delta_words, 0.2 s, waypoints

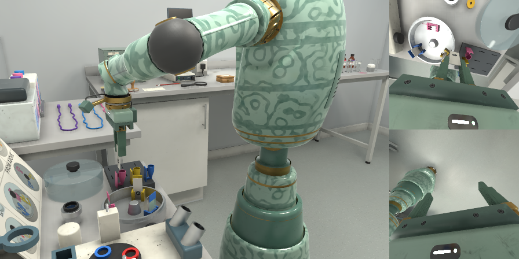R 351 193 1578, 0 100 0, 41 0 91, 110. L -200 321 752, -2 100 -1, -46 -1 89, 25. Base. Camera 483, 0 33 94, 100 -1 0

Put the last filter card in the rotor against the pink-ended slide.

R right 0 L right 3 down 1 near 52 tipnear 1 ccw 1 tipleft 1 close 3
